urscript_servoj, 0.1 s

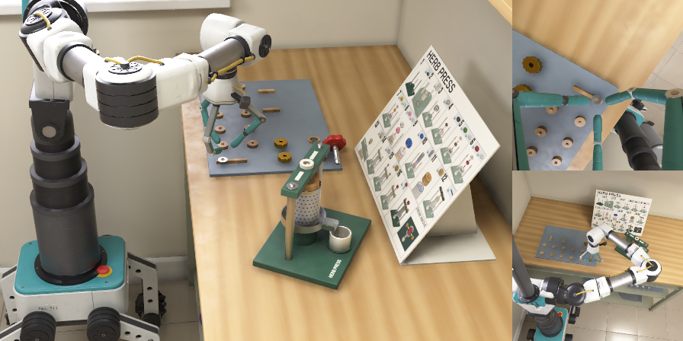R joints 118 69 -112 123 -85 85 54, 402 -254 34, 0 0 -100, -100 2 0, 31, tips 0 -22 168, 19 11 168, -19 11 168. Torso joints 269. Base. Camera 272 -1814 1025, 11 83 -55, 99 -12 2
servoj([2.0625, 1.1995, -1.9564, 2.1477, -1.4763, 1.4827, 0.9356])
rq_move(210)
set_thumb([0.000, -0.022, 0.168])
set_index([0.019, 0.011, 0.168])
set_middle([-0.019, 0.011, 0.168])
set_torso([0.269])
set_base([0.000, 0.000, 0.0000])

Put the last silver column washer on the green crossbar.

servoj([2.0553, 1.1972, -1.9551, 2.1545, -1.4776, 1.4713, 0.9187])
rq_move(209)
set_index([0.018, 0.011, 0.168])
set_base([0.000, 0.000, 0.0004])
